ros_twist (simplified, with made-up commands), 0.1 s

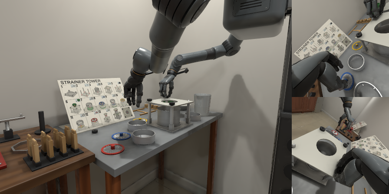R 504 -157 159, -1 -1 -100, 24 97 -1, 21, tips 17 28 123, 25 66 125, 6 66 125, -13 41 58. L 470 197 165, -2 2 -100, -94 35 2, 38, tips 17 -19 124, 26 -74 124, 6 -74 124, -13 -40 66. Base. Camera -34 775 312, 60 -79 -15, -80 -61 0

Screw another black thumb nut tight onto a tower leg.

right_twist: {linear: {x: 0.004, y: 0.002, z: 0.000}, angular: {x: 0.00, y: -0.01, z: -0.14}}
right_gripper: {position: 0.006}
right_thumb: {thumb_x: 0.000, thumb_y: 0.000, thumb_z: 0.000}
right_index: {index_x: 0.000, index_y: 0.000, index_z: 0.000}
right_middle: {middle_x: 0.000, middle_y: 0.000, middle_z: 0.000}
right_ring: {ring_x: 0.000, ring_y: 0.000, ring_z: 0.000}
left_twist: {linear: {x: 0.000, y: 0.000, z: 0.000}, angular: {x: 0.00, y: 0.00, z: 0.00}}
left_gripper: {position: 0.038}
left_thumb: {thumb_x: 0.000, thumb_y: 0.000, thumb_z: 0.000}
left_index: {index_x: 0.000, index_y: 0.000, index_z: 0.000}
left_middle: {middle_x: 0.000, middle_y: 0.000, middle_z: 0.000}
left_ring: {ring_x: 0.000, ring_y: 0.000, ring_z: 0.000}
cmd_vel: {linear: {x: 0.000, y: 0.000}, angular: {z: 0.00}}
